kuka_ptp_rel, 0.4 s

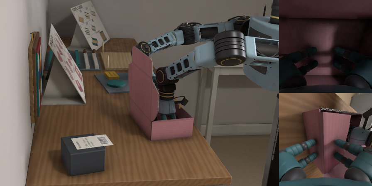R joints 73 44 -84 85 -62 65 108, 497 -89 67, -13 66 -74, -14 73 67, 41, tips 19 -29 113, 19 28 113, -19 28 113, -19 -29 113. L joints 102 14 -127 88 -75 57 166, 471 55 -4, 0 0 -100, -18 98 0, 35, tips 19 25 110, 19 -25 110, -19 -25 110, -19 25 110. Torso joints 667. Base. Camera 814 1454 661, -16 -93 -34, -99 15 6

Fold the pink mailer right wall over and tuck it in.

R: PTP_REL {A1 2.04, A2 -2.62, A3 -3.83, A4 0.83, A5 -7.26, A6 -0.42, A7 5.75}
R: GRIP(41.2)
L: GRIP(39.7)
